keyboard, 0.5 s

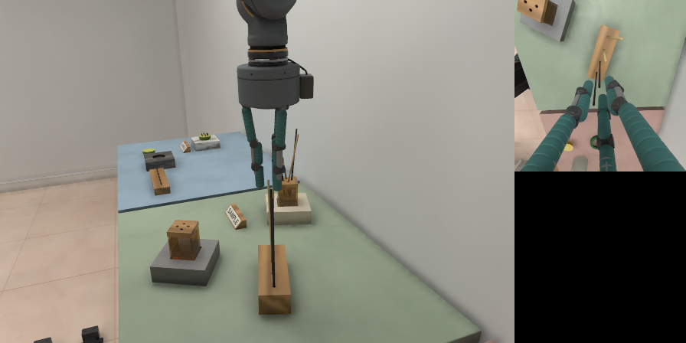R 18 256 626, 1 100 1, 50 -2 87, 25. Camera 505, -1 36 93, 100 3 0

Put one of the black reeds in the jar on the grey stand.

> f49 s1
